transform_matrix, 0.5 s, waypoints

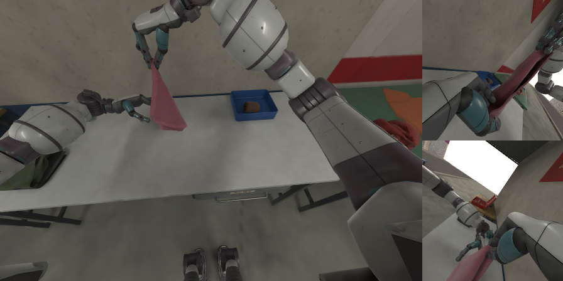R 664 139 1252, 5 29 -96, 15 95 29, 0, tips 20 49 154, 31 63 155, 7 63 154. L 649 217 1031, -59 -75 -31, -78 62 0, 38, tips 21 -29 153, 30 -87 155, 6 -87 154. Base. Head -6 54. Camera 157 -7 1485, 58 -6 -81, -10 -100 0
right matrix: -0.988 0.149 0.045 0.664 0.155 0.945 0.288 0.139 0.000 0.291 -0.957 1.252; gripper: 0.000; thumb: 0.020 0.049 0.154; index: 0.031 0.063 0.155; middle: 0.007 0.063 0.154
left matrix: -0.196 -0.785 -0.588 0.649 -0.241 0.620 -0.747 0.217 0.950 -0.005 -0.311 1.031; gripper: 0.038; thumb: 0.021 -0.029 0.153; index: 0.030 -0.087 0.155; middle: 0.006 -0.087 0.154
base: 0.000 0.000 0.000
head: -0.100 0.951

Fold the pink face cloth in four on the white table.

right matrix: -0.988 0.149 0.045 0.664 0.156 0.945 0.288 0.139 0.000 0.291 -0.957 1.251; thumb: 0.027 0.090 0.134; index: 0.028 0.037 0.143; middle: 0.007 0.052 0.148
left gripper: 0.039; index: 0.030 -0.087 0.154
head: -0.097 0.949
